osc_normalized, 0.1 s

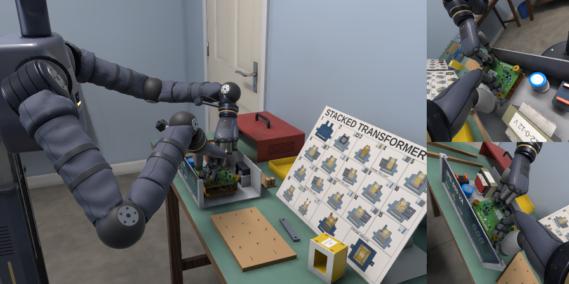R 458 -103 891, 0 0 -100, 80 60 0, 9, tips 13 34 124, 23 58 125, 7 58 124, -10 42 56, -22 41 51. L 533 15 889, 0 0 -100, 39 92 0, 8, tips 16 -35 124, 24 -58 125, 6 -58 124, -10 -42 57, -22 -42 51. Base. Camera 244 -1077 1397, 22 90 -37, 97 -24 -2

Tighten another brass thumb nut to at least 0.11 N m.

[-0.002, -0.002, 0.000, -0.002, 0.001, -0.006, 1.00, -0.004, -0.032, 0.013, 0.002, 0.019, 0.006, -0.002, 0.011, 0.005, 0.000, 0.000, 0.000, 0.000, 0.000, 0.000, -0.002, 0.000, 0.001, -0.002, -0.002, -0.010, 1.00, 0.000, 0.028, 0.010, 0.001, -0.015, 0.004, 0.000, 0.000, 0.000, 0.000, 0.000, 0.000, 0.000, 0.000, 0.000, 0.000, 0.000, 0.000]
